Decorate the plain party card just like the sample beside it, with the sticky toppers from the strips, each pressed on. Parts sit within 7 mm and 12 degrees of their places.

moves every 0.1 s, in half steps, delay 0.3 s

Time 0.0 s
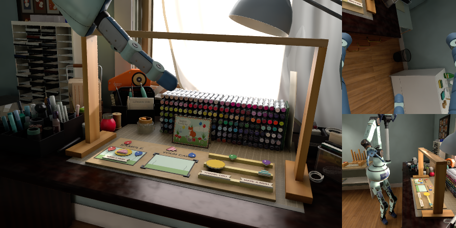C516 R499504348583550526549458423142t500418647i571541647m429541647e393415366

hold
B500499503
B501496512
B503491524
B504487537
B506483548
B507481556
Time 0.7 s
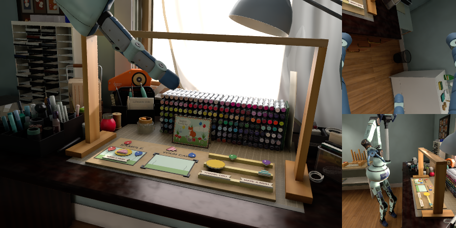C516 R500504351582549528550458424142t500418647i571541647m429541647e393415366

B508478563
B508476570
B509474575
B509474576
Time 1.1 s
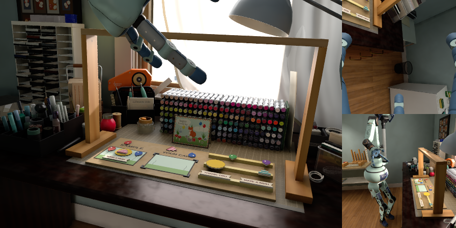C516 R507504363577550540561458433142t500418647i571541647m429541647e398415362

B510474577
B510475574
B509476571
B508478565
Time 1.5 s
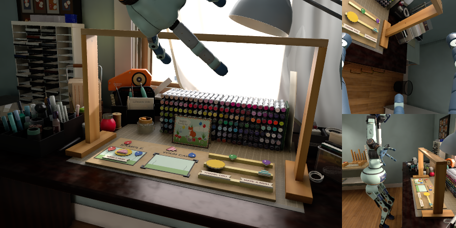C516 R514504382566550556575458448142t500418647i571541647m429541647e407415357

B507480558
B505483549
B504487537
B503491527
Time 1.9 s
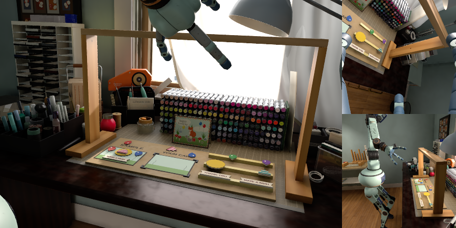C516 R516504402553550569584458465142t500418647i571541647m429541647e417415355

B502495514
hold
hold
hold
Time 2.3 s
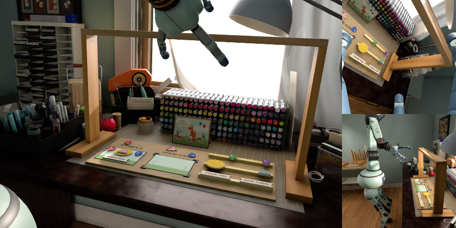C516 R515504412545550574587458475142t500418647i571541647m429541647e423415355

hold
hold
hold
hold
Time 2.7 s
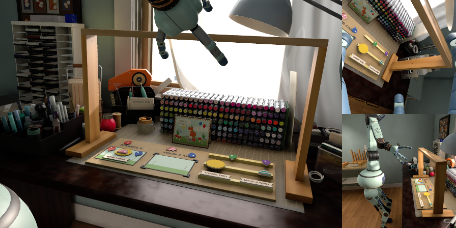C516 R515504412545550574587458475142t500418647i571541647m429541647e423415355

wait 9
R491504506496494499500t500511500i491495500m509495500
R478508513491488498500t500512500i490494500m510494500
R459514525484478495500t500511500i491495500m509495500
R445522534475466494500t500507499i491495499m509495499
R433526540470458490500t500506500i491495500m509495500
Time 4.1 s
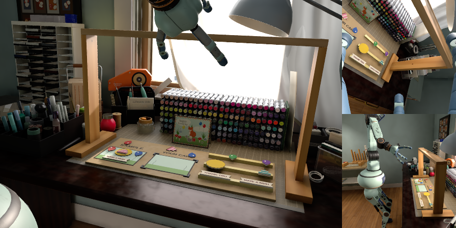C516 R514504412544550574588458477142t500421647i569540647m431540647e423415355

R427526538465454487500t500505500i491495500m509495500
R426526533463450483500t500506500i490494500m510494500
R433522527465450479500t500507500i490494500m510494500
R439516525466450475500t500508500i490494500m510494500
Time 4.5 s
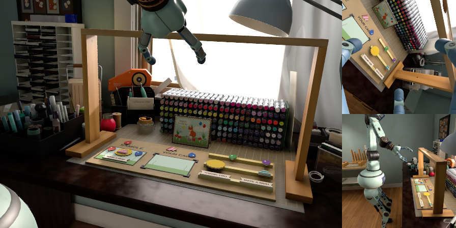C516 R503509419530561573587451505114t500434647i556532647m444532647e421414354

R447512521467452473500t500508500i490494498m510494498
R456506520471452469500t500508500i490494494m510494494
R462498521473452465500t500508500i490494490m510494490
R465492524477452463500t500508500i489494488m511494488
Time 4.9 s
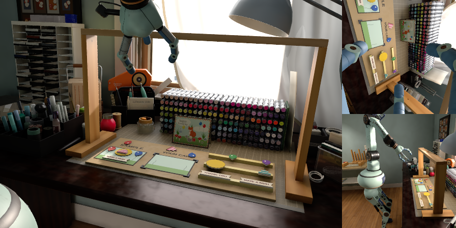C516 R487514425515576563568446549091t500442647i544525647m456525647e417414351

R470486527481452461500t500511494i490495491m510495491
R472478531485454459500t500512491i496498495m504498495
R474470535489454457500t500512489i497498499m503498499
R472464541492452457500t500512492i499499500m501499500
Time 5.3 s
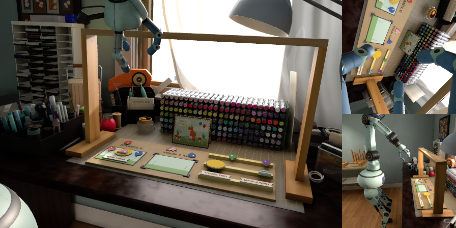C516 R479514430516584552530446578063t500452647i531517637m469518637e416414347

R468462546495454456500t500508499i494496498m506496498
R468460546497456460500t500496504i499500500m501499500
R470462540501462466500t500497499
R477470531502472474500t500501496i502501501m498501501
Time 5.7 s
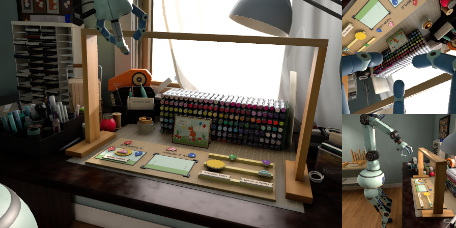C516 R473508438524582552483451585045t500468636i525515633m475515633e415414343

R486480519501482486500t500505495
R493490510500492493500t500500498i499499499m501500499
R498498503501498498500t500505497i492495496m508496496
Rt500502499i501500500m500501500
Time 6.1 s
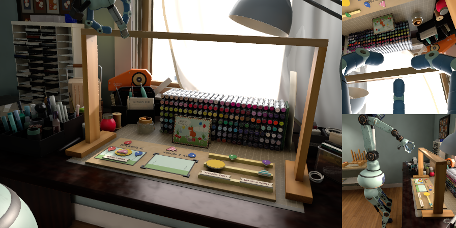C516 R467500447529575559448461576042t500468635i524514633m476513633e416414339

Rt500502500i502501501m498501501
hold
R500506500
R500516500e500514500
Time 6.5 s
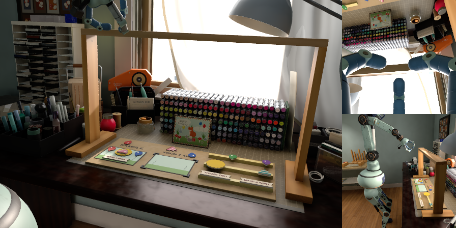C516 R466498448529574560444462574033t500473632i520511631m480512631e416414339

R498526499e498528499
R498532496e498538496
R500534497e500542497
R502544501e500544500
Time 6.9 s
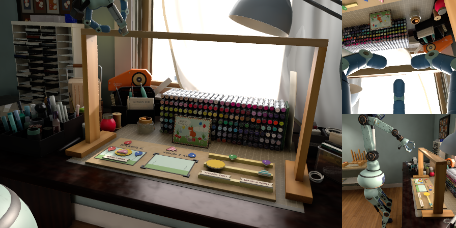C516 R466500448529574560444462574039t500472633i524513632m476514632e416415339

R502550501e502544504
R500548500e502540504
R500538500e500538500
R500534500e500538500
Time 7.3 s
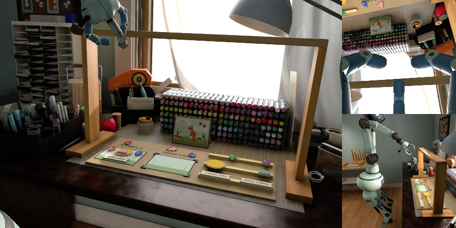C516 R466509448529574560444462574039t500472633i524513632m476514632e416424339

R500538500e502538501
R500538503e500538503
R500540503e500538503
R500540500e502538501
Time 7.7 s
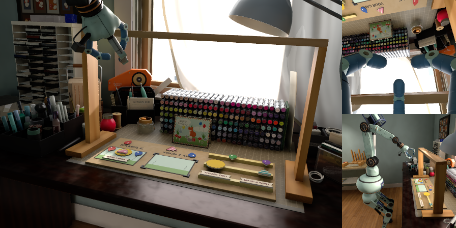C516 R466518448529574560444462574039t500472633i524513632m476514632e416432339

R500536500e500538500
R502540501e500538503
R502542501e500540503
R500540500e500540500
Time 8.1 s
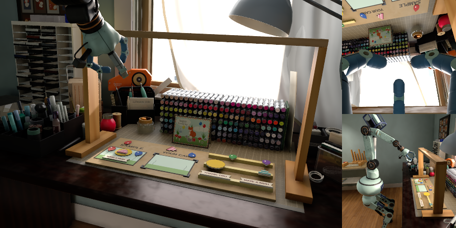C516 R466527448529574560444462574039t500472633i524513632m476514632e416441340

R500542500e500540500
R499540502e500540500
R499542502e499542502
R500538500e498542499
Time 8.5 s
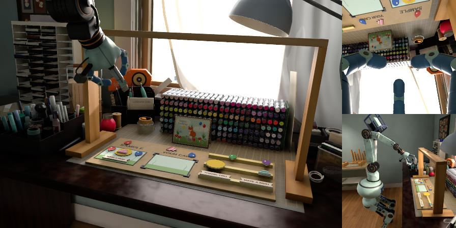C516 R466536448529574560444462574039t500472633i524513632m476514632e416449340

R500538500e498542499
R500540500e500544500
R502542501e499546502
R502540501e498546499
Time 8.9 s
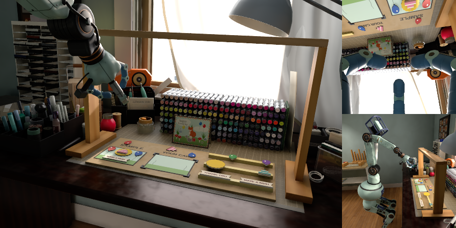C516 R466545449529574560444462574039t500472633i524513632m476514632e416458340

R500538500e497546498
R498538499e498544496
R498536499e498542496
R498534499e498542496
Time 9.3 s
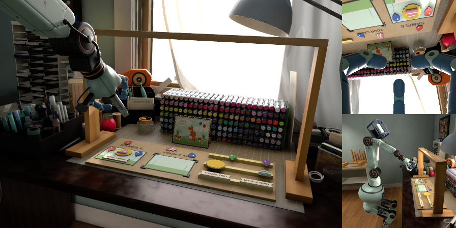C516 R466554449529574560444462574039t500472633i524513632m476514632e415468340

R500526500e495540494
R500518500e496530495
R498512499
hold
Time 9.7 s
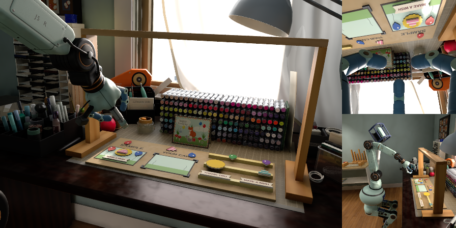C516 R466562448529574560445462574039t500472633i524513632m476514632e415478339

hold
hold
R502508514495500504500
R503516532486500509500
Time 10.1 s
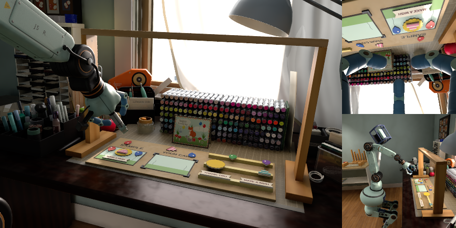C516 R466564448529574560444462574039t500472633i524513632m476514632e414482338

R503528560474500515500
R503538577466498519500
R501548586463496520500
R501552586461496519500
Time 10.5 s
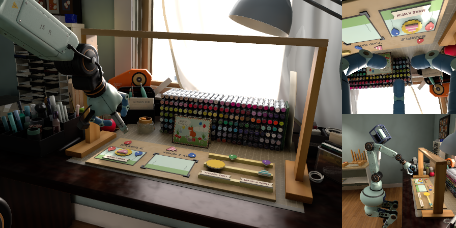C516 R466566451527578556446464576039t500472633i524513632m476514632e417481344

R503556584463496517500
R503560584464496515500
R503560580465498514500
R504558575469500512500
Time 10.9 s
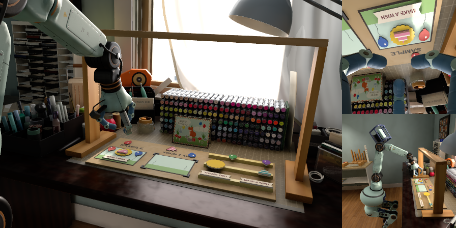C516 R466576468513594532448479583039t500472633i524513632m476514632e429486372

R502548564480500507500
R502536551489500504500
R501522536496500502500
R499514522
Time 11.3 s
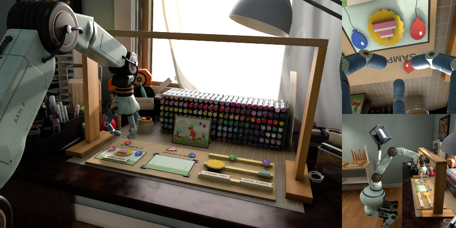C516 R466588483503600508448495585039t500472633i524513632m476514632e439503402

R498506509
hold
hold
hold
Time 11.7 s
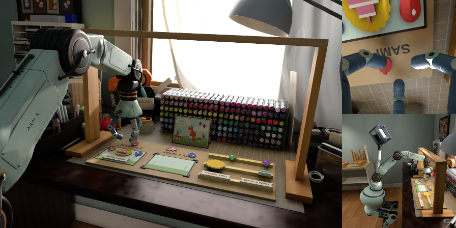C516 R466595493500600499448500586039t500472633i524513632m476514632e441513412

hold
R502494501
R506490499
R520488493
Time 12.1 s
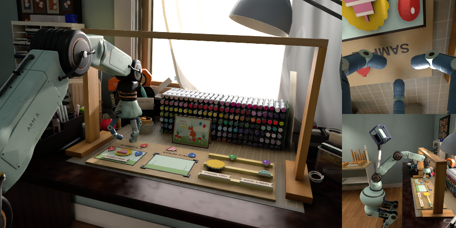C516 R466595494500600500448500586039t500472633i524513632m476514632e441513413

R537490487
R550498482
R553508482500502500500
R540510487
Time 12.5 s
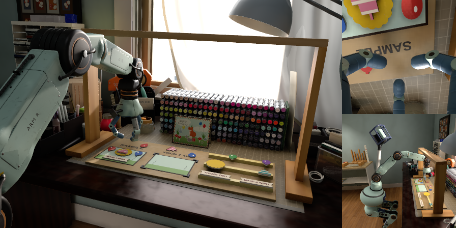C516 R468593493500600500448500586039t500472633i524513632m476514632e442513412

R524510491
hold
hold
hold
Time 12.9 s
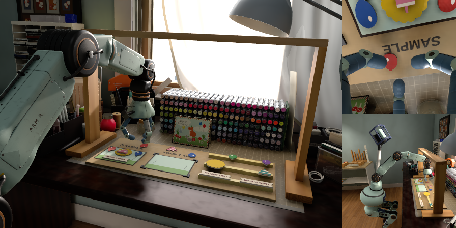C516 R478594490500600500449500586039t500472633i524513632m476514632e446513411

R506510499
R511518498
R508520499500502500500
R503516500
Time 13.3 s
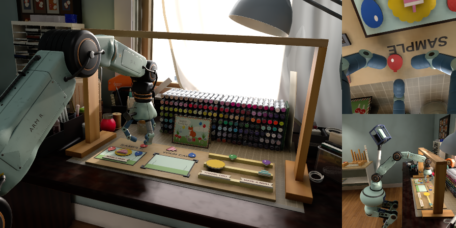C516 R479595489500600500449500586039t500472633i524513632m476514632e446513411

R501510498
hold
hold
hold
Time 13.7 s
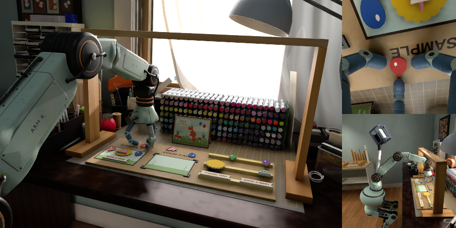C516 R481598489500600500450500586039t500472633i524513632m476514632e447514411

R500502500
hold
R500502500
hold
Ri501501500
hold
Rt500506500i495498500m505497500
R500500500t500512500i490494500m510494500
R500496500m510494500
hold
Rt500498498i498499498m501499498
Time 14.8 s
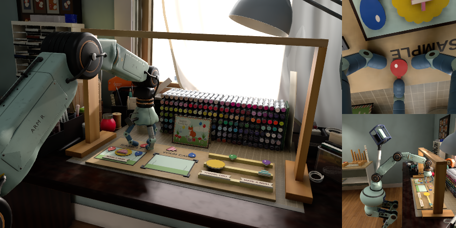C516 R481599489500600500450500587038t500473633i524514632m477514632e447514411

Rt500500496i495497495m504498496
hold
Rt500505498i493496496m507497497
Rt500506498m507496497
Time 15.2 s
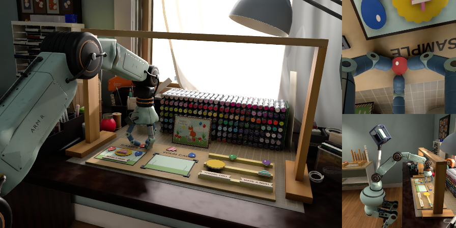C516 R481599489500600500450500586025t500480634i519511634m483510634e447514411

Rt500507497i492496496
Ri492495496m507495496
Rt500505498i494496497m505497497
R500494500500502500500
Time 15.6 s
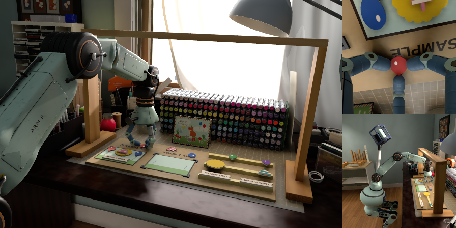C516 R481599489500600500450500587025t500479632i518510633m483510632e447514411

R501488498500506500500
R503484492500522500500m505496497
R507482488500540500500
R509484484500556500500
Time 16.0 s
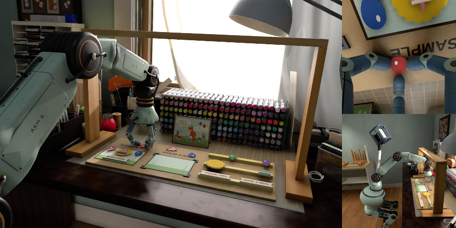C516 R481598489500600500450500587025t500479633i518510633m483510633e447514411

R509488482500566500500
R510490480500570500500t500506496i493495496m506496496
R511490478500570500500i493495495m507495496
R511492478500570500500t500507496i492495495
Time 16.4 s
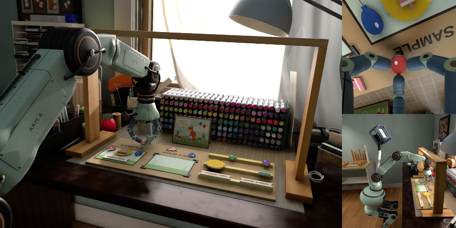C516 R482595486500600500476500597025t500479633i518510633m483510633e447512409

R511496478500568500500
R510498480500568500500
R510498480500570500500
R511500478500570500500
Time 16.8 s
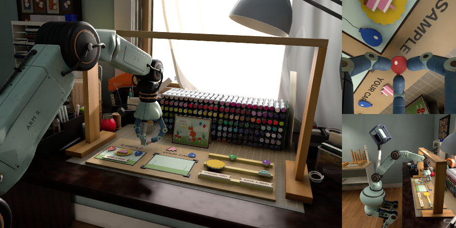C516 R485593482500600500529500596025t500479633i518510633m483510633e447509406

R511500478500570500500
R510500480500570500500
R510500480500570500500
R511500478500568500500
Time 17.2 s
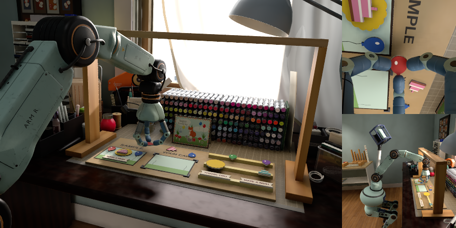C516 R487592477500600500573500568025t500479633i518510633m483510633e447506403

R513500480500568500500
R511502478500570500500
R510506480498570499500
R510508480498570499500
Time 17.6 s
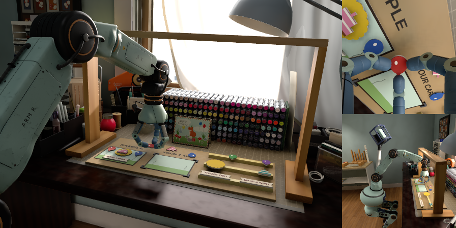C516 R489592472500600500597500522025t500479633i518510633m483510633e448504400

R510510480500570500500i493494495m507494495
R511512478500568500500
R510510480500564500500
R508508486501552498500
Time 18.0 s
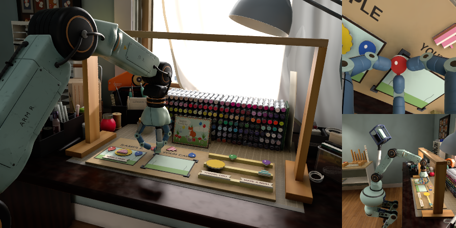C516 R491594468500600499595500470025t500479633i518510633m483510633e448503398

R506506489501534498500
R502502494500516500500
Rt500505497i496496497m504496497
hold
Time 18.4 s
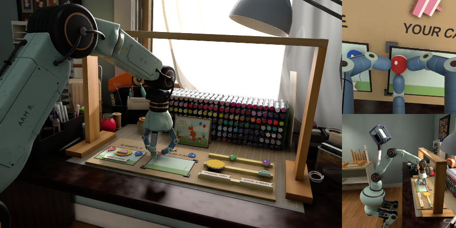C516 R494596464500600500571500430025t500479633i518510633m483509633e448502397

Rt500506496
R500502500
R500506500
R501510498500498500500
R501510498
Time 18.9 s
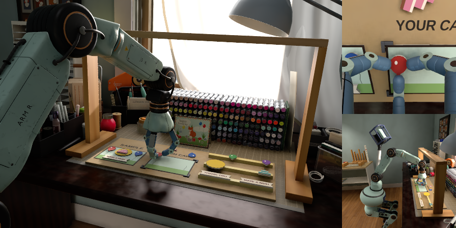C516 R494596463500600500566500425025t500479633i518510633m483509633e448501396

R500508500500498500500
R500506500
Ri494494497m505497497
Ri494494497m506497497
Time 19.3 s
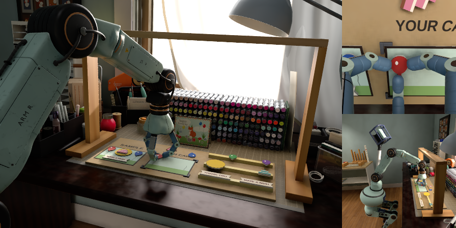C516 R494598463500600500567500425025t500480632i519511633m483508633e448502397

Rt500506496i493493495m507496496
Rt500507496
Rt500505497i494495496m506497497
Rt500502499i498498499m502499499
